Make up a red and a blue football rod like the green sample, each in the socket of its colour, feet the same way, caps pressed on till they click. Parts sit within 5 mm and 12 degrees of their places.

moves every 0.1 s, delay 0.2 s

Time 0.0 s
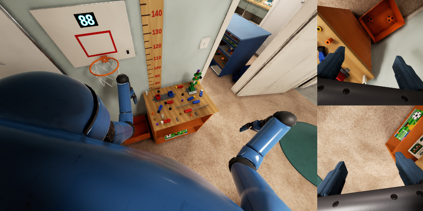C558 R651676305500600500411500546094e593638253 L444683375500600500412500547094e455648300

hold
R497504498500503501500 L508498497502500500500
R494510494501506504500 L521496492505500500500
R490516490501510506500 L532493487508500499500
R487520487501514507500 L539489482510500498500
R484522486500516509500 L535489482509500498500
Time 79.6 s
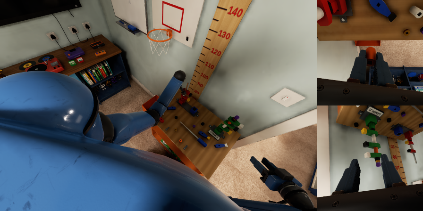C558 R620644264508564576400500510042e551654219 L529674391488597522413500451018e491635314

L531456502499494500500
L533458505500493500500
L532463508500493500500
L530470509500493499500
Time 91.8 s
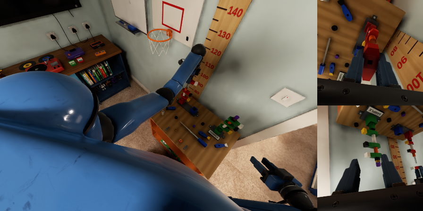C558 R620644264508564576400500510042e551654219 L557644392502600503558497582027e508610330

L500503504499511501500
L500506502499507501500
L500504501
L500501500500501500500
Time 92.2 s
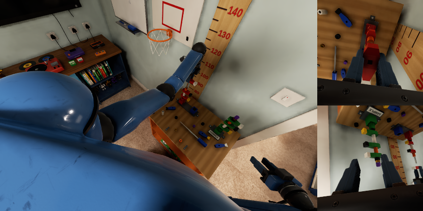C558 R620644264508564576400500510042e551654219 L557645395500600500573500568027e509605333

hold
hold
L500506500
L500512500
L500516500
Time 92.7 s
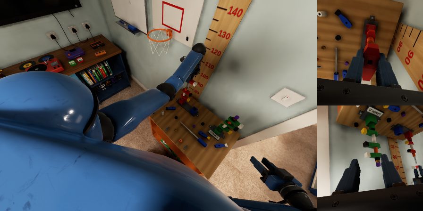C558 R620644264508564576400500510042e551654219 L557646395500600500574500567027e509604333

L500516500
L500510500
L500503500
hold
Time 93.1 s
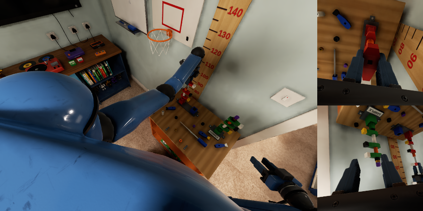C558 R620644264508564576400500510042e551654219 L557652395500600500574500567027e509606333

hold
L500510500
L500520500
L499523500
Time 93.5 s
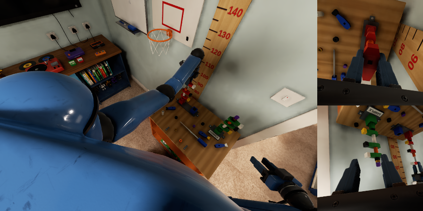C558 R620644264508564576400500510042e551654219 L557653395500600500574500567027e509606333

L500519500500500500515
L500512500
L500506500
hold
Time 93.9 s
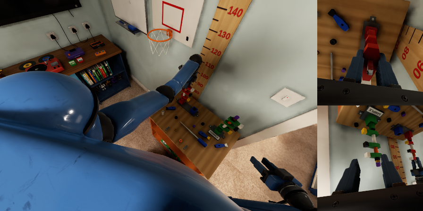C558 R620644264508564576400500510042e551654219 L557663395499600499574501567027e508607332

hold
hold
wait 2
L493496508
L484493516500501500500
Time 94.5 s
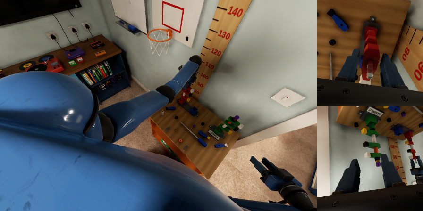C558 R620644264508564576400500510042e551654219 L557664395500600500574501567042e508607332

L472496516500503500500
L464502509500507500506
L466512494500510500500
L473520478500513500500
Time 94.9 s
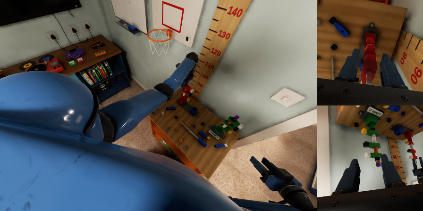C558 R620644264508564576400500510042e551654219 L550662400500600500576501565042e505607335

L485527467500513500500
L496529463500512500500
L503531461500512500500
L505531461500511500500
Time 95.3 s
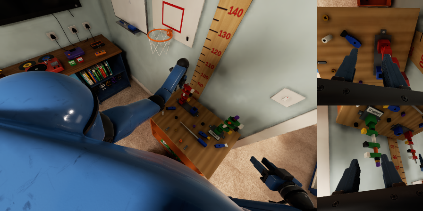C558 R620644264508564576400500510042e552654219 L539670392500600500586500551048e497624326

L504530462500510500500
L503529462500510500500
L502529461500510500500
L501529462500510500500
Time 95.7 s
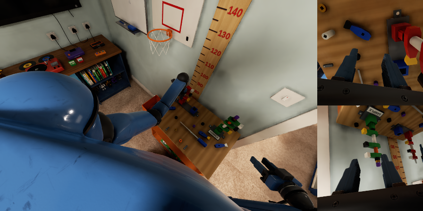C558 R620644264508564576400500510042e551654219 L540683375500600500593500535048e492636312

L499528466500509500500
L498526473499507500500
L498522482499505500500
L499517490
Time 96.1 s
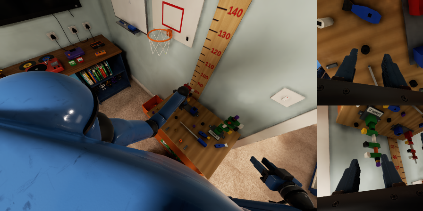C558 R620644264508564576400500510042e551654219 L541696359500600501598500521048e487644300

L500509496500501500500
hold
hold
L500511500500499500500
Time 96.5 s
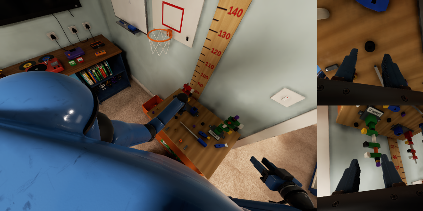C558 R620644264508564576400500510042e551654219 L540704354500600500599500516048e485646296

L500522500500498500500
L499527500500498500500
L500526500
L500521500
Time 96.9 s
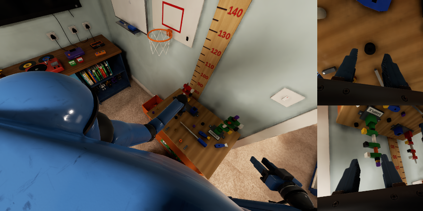C558 R620644264508564576400500510042e551654219 L540709354500600500598500517048e486646296

L500514500
L500507500
hold
L500499500
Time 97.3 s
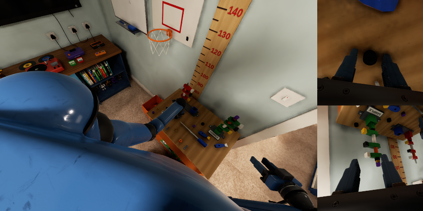C558 R620644264508564576400500510042e551654219 L540718354500600500598500518048e486646297

L500499500500500500460
L500500500500500500460
L500500500500500500460
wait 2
L500499500500500500463
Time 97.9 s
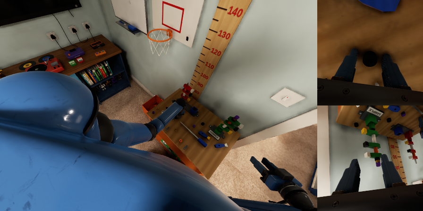C558 R620644264508564576400500510042e551654219 L540719354500600500598500518048e486645297

hold
hold
hold
hold
hold
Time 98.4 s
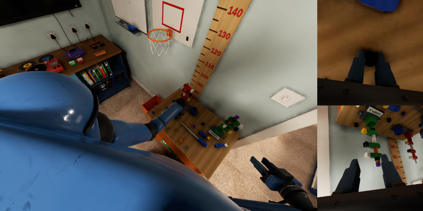C558 R620644264508564576400500510042e551654219 L540719354500600500598500518023e486645297

hold
L500486500
L501471502500499500500
L504461511501496499500
L507456521502492498500
L508454527503490497500
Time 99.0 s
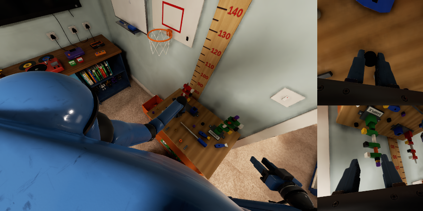C558 R620644264508564576400500510042e551654219 L541710355500600500598500520023e486646296

L507454529503489497500
L505453528503489497500
L504452527503489497500
L503452526503489497500
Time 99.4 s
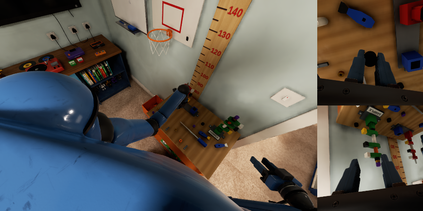C558 R620644264508564576400500510042e551654219 L544690366504600505594494534023e489642302

L502451526502488497500
L502452526501488497500
L504452526501489498500
L507454527500490499500
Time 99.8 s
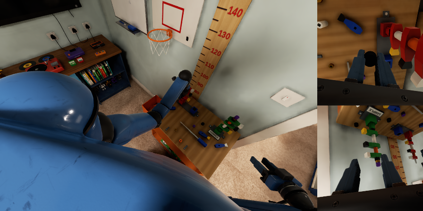C558 R620644264508564576400500510042e551654219 L545668378508599510586488550023e493636311

L512457527498491501500
L520464525495493503500
L526474520493495505500
L521490512494497505500
